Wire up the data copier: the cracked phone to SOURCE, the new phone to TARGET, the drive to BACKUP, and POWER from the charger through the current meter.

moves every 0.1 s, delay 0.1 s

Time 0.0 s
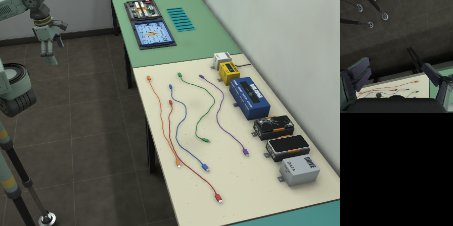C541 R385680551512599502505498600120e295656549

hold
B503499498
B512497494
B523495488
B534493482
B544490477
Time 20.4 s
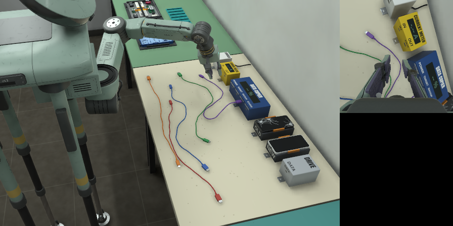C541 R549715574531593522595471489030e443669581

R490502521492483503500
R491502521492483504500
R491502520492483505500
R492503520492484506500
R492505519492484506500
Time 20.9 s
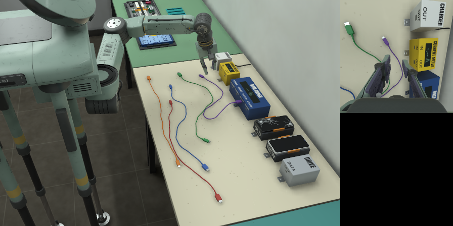C541 R544717586516598514595480524030e445670581

R492507517492484506500
R493510515492485506500
R495511511493487506500e509501499
R497511507494489505500
R498510504496492504500
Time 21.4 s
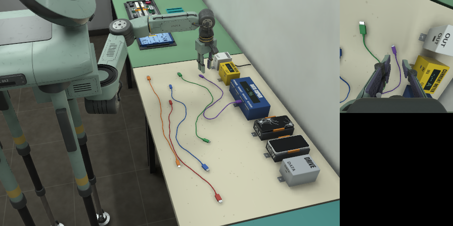C541 R541722592503600503587496550030e450671581

R499509502497494503500
R499508501
R499506501500498501500
hold
R500500500500500500500
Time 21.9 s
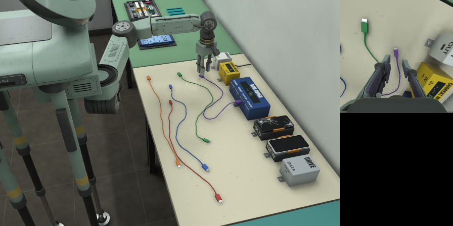C541 R541725593500600500583500555030e452673581

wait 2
R500508500500496500490
R500516501500491500500
R500519502500489500500
R500516502500490500500
R500512500
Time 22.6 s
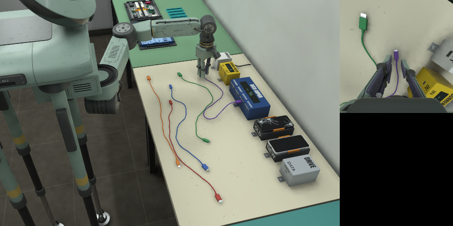C541 R541732594500600500575500566020e451677581

R500507500
hold
R500501500
R500501500500500500480
hold
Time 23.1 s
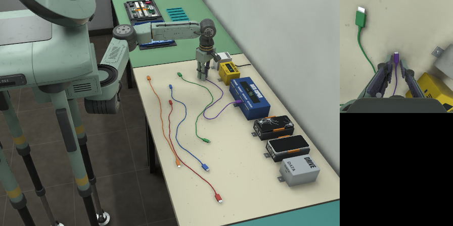C541 R541734594500600500574500568020e451678582

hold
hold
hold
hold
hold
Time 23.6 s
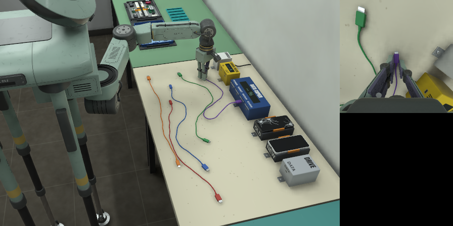C541 R541734594500600500574500568011e451678582

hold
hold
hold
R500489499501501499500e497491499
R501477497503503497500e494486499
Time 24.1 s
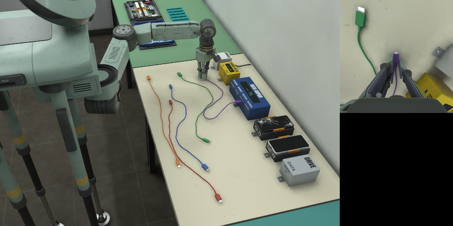C541 R541733594500600500574500567011e451677582

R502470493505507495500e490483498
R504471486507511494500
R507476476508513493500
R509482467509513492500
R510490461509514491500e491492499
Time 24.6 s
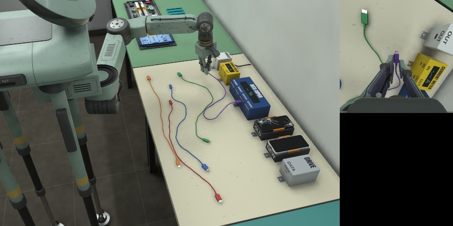C541 R543719583514598513584481550012e445670581

R510495459508515491500
R510498459507514492500
R511500458507514492500
R512500455508515492500e505498499
R511500454507515492500e508496498
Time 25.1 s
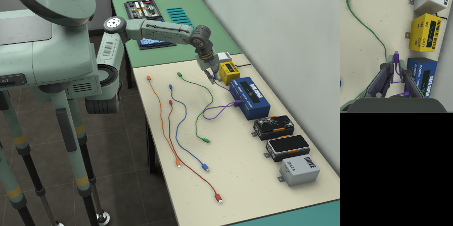C541 R549718560534592521590462522011e444668580

R511500453506516493500e510498499
R512500454506516493500e514500499
R512501453505516494500e518500498
R511501451504516495500e522499496
R512501450504516496500e526499495
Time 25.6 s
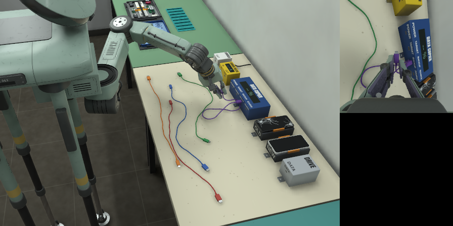C541 R555718534551584518586450490011e453667579

R512501451504516498500e529498494
R512500449503517499500e532498492
R512500448502517500500e534497489
R511501449502517501500e536496485
R511501450502516503500e537497484
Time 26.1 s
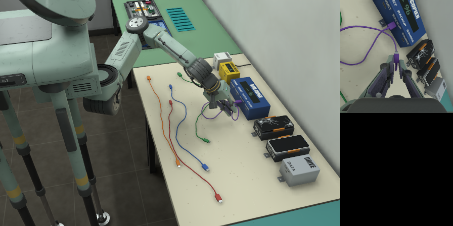C541 R561718506556582506577450461011e471665573

R511500450502516505500e539497481
R511501451503516505500e538496478
R511501451503516506500e539496474
R510501452503516508500e538498472
R509500453503516509500e538499468
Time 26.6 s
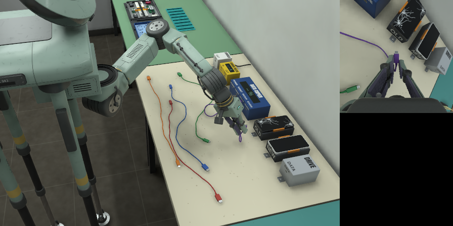C541 R567719478546589495567462436011e493663560

R510500454503515509500e536499466
R509501456504515510500
R509501456505515510500
R510501459505514510500
R511502459504514510500e529503454
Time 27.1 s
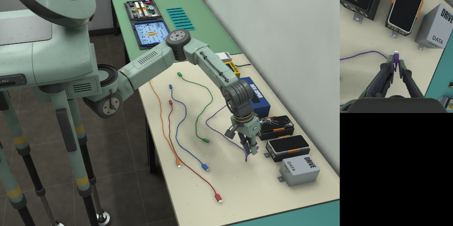C541 R572719454526596493551480416011e513664537

R514503462504513510500
R518504465505513511500
R521508475505512510500
R524509484504511508500
R522508495503508506500
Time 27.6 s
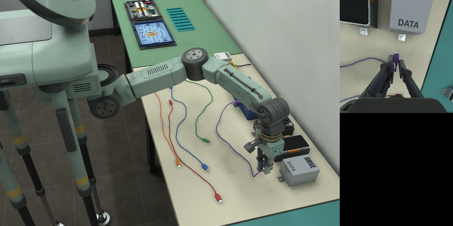C541 R582722438504600498532496405011e525669511

R519507501502506504500
R514505503501504502500
R509503502
R505501502501500500500
hold
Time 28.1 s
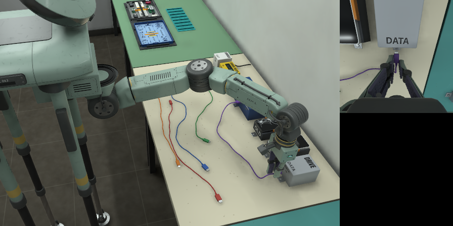C541 R589725438500600500526500403011e527672503

R501501500
hold
R500500500
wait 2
R502499500
R505499500
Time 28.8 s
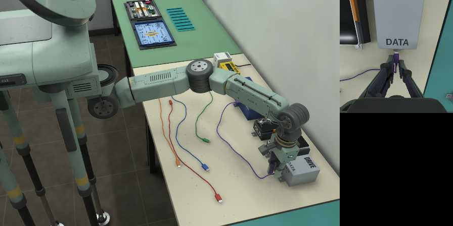C541 R589725438500600500526500403011e527672503

R505500501
R504500501
R504500501e499497498
R505500501
R508500502500500498500
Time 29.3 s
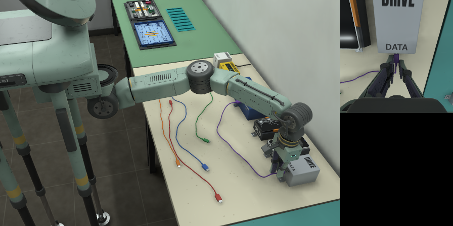C541 R592725439499600500526500403011e527672501

R510500503
R512500503500500497500
R512500503
R510500503
R511500503
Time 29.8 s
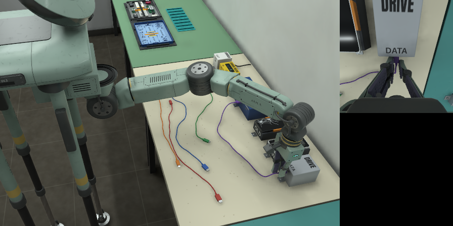C541 R593725439499600500525500403011e527672499

hold
hold
R507500502500499497500
R503500501500499498500
R501500500
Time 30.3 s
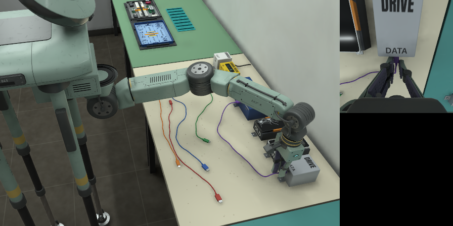C541 R593725439499600500526500403011e527672500

R500500500500500499500
R499500500
hold
hold
R499499500500500500519
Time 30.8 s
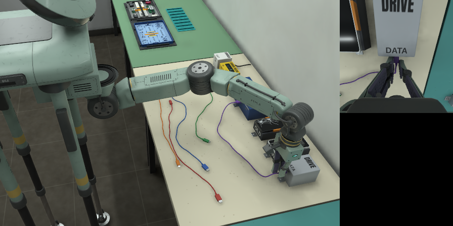C541 R593725439500600500526500403011e527672500

hold
hold
R500500500
hold
hold
